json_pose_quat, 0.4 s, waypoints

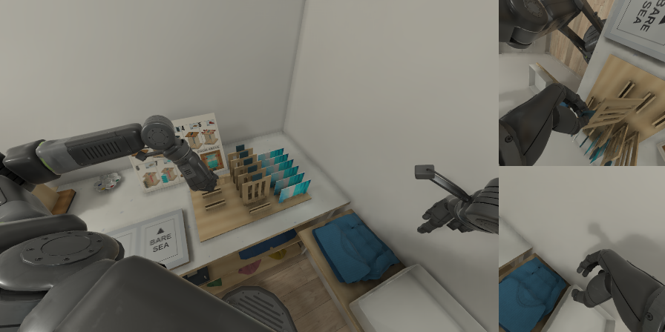R 416 -311 265, 0 0 -100, 83 -56 0, 34, tips 15 22 125, 23 71 125, 6 71 126, -10 40 66, -21 39 60. L 342 290 240, 66 -11 -74, 65 58 50, 0, tips 15 -38 124, 23 -53 125, 6 -53 125, -10 -42 56, -22 -42 51. Base. Head 23 46. Camera 65 32 670, 64 27 -72, 39 -92 0
{"right": {"position": [0.416, -0.311, 0.265], "rotation": [0.001, -0.882, -0.471, -0.002], "gripper": 0.034, "thumb": [0.015, 0.022, 0.125], "index": [0.023, 0.071, 0.125], "middle": [0.006, 0.071, 0.126], "ring": [-0.010, 0.040, 0.066], "little": [-0.021, 0.039, 0.060]}, "left": {"position": [0.342, 0.290, 0.240], "rotation": [0.339, 0.445, 0.820, 0.119], "gripper": 0.000, "thumb": [0.015, -0.038, 0.124], "index": [0.023, -0.053, 0.125], "middle": [0.006, -0.053, 0.125], "ring": [-0.010, -0.042, 0.056], "little": [-0.022, -0.042, 0.051]}, "base": [0.000, 0.000, 0.000], "head": [0.402, 0.800]}

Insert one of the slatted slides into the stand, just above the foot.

{"right": {"position": [0.418, -0.314, 0.263], "rotation": [0.002, -0.882, -0.470, -0.002], "middle": [0.006, 0.072, 0.126], "ring": [-0.010, 0.040, 0.065]}, "left": {"position": [0.344, 0.287, 0.240], "rotation": [0.338, 0.445, 0.820, 0.120], "thumb": [0.017, -0.058, 0.116], "index": [0.021, -0.042, 0.120], "middle": [0.005, -0.045, 0.120], "little": [-0.021, -0.041, 0.052]}, "base": [-0.019, 0.026, 0.030]}
